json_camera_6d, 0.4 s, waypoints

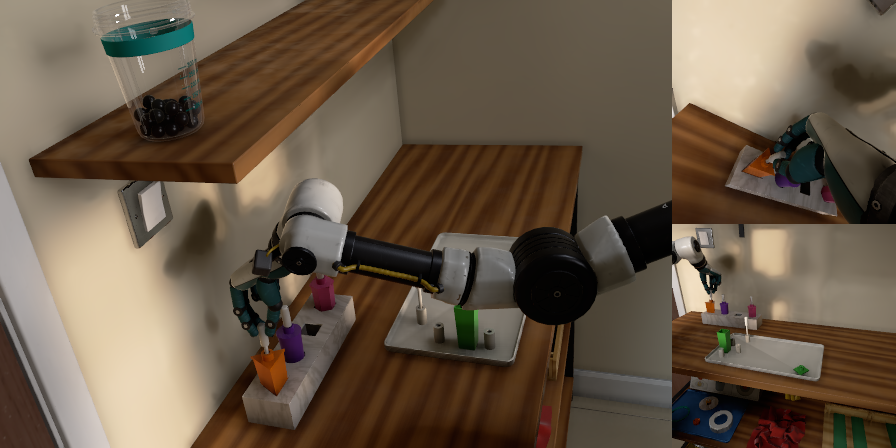R -109 152 1047, 10 90 43, -87 -13 47, 6, tips 15 36 125, 24 58 126, 6 56 125, -10 41 64, -22 40 57. Base. Camera 758, -14 -88 -46
{"arm": {"position": [-0.109, 0.152, 1.047], "rotation": [-0.475, 0.423, -0.771, -0.874, -0.127, 0.469], "gripper": 0.006, "thumb": [0.015, 0.036, 0.125], "index": [0.024, 0.058, 0.126], "middle": [0.006, 0.056, 0.125], "ring": [-0.010, 0.041, 0.064], "little": [-0.022, 0.040, 0.057]}, "base": [0.000, 0.000, 0.000]}

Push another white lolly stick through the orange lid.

{"arm": {"position": [-0.105, 0.174, 1.058], "rotation": [-0.476, 0.424, -0.771, -0.874, -0.129, 0.468], "gripper": 0.000, "thumb": [0.016, 0.039, 0.124], "index": [0.024, 0.056, 0.125], "middle": [0.006, 0.055, 0.125], "ring": [-0.010, 0.041, 0.064], "little": [-0.021, 0.040, 0.057]}, "base": [0.000, 0.000, 0.000]}
